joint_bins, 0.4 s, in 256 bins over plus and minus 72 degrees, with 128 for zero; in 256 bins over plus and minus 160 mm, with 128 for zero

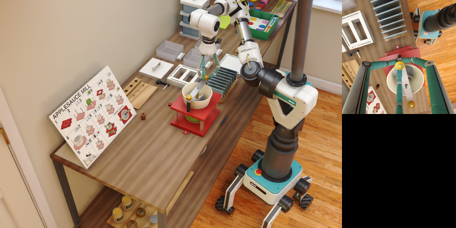R joints 69 135 -27 128 -49 98 130, 247 -383 998, 1 1 -100, 48 88 1, 23, tips 0 -16 198, 19 6 199, -15 11 199. Torso joints 156. Base. Camera 1375 553 2119, -50 -53 -69, -73 69 0

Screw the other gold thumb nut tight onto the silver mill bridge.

128 128 128 128 128 128 129 49 128 123 128 132 131 128 123 131 129 128 128 128 128
